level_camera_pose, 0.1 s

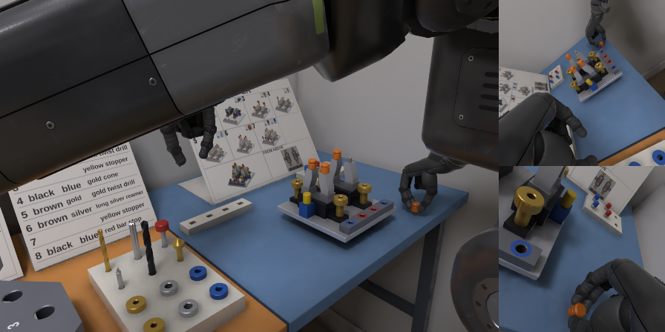R 369 399 751, 0 100 0, -49 0 87, 10, tips 16 33 124, 23 59 125, 6 57 125, -10 40 60, -21 40 54. L -95 174 523, -1 100 0, -73 -1 -68, 14, tips 15 -26 124, 15 -67 126, 6 -43 74, -10 -40 66, -21 -39 59. Base. Camera 425, -2 36 93, 100 4 0
R592600438500600500451500587010t500500500i500500500m500500500r500500500l500500500 L476544381499600500427499432014t500500500i500500500m500500500r500500500l500500500 B500500500

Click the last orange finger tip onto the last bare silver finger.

R591591438500600500451500587000t501516495i499492497m500492496r500501497l500501498 L476544381500600500427500432014t500501500i499501500l501501499
